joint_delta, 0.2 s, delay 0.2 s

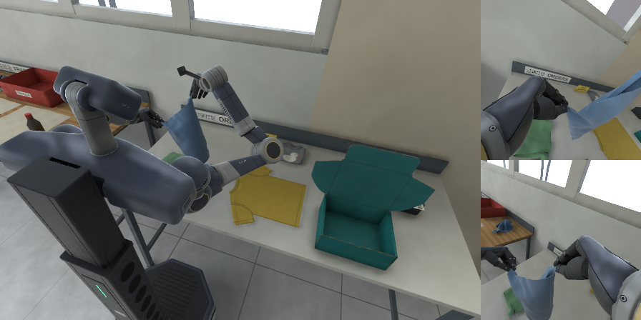R joints 32 96 -43 96 80 -81 47, 490 -17 449, 10 48 -87, 88 36 30, 0, tips 14 43 125, 22 50 126, 4 48 126, -12 47 121, -28 49 110. L joints 80 60 -71 121 83 -50 58, 466 152 287, 16 -87 -47, -99 -15 -7, 0, tips 15 -42 125, 22 -51 126, 4 -50 126, -12 -47 122, -28 -49 109. Torso joints 544. Base. Camera -334 -491 923, 72 22 -66, 33 -94 4

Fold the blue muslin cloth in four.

R502512484524474484560500t501509497i499494498m500496498r500501500l500501500 L486557563450593448425501t501488496i499508497m500502499r500499500l500500500 B500500500
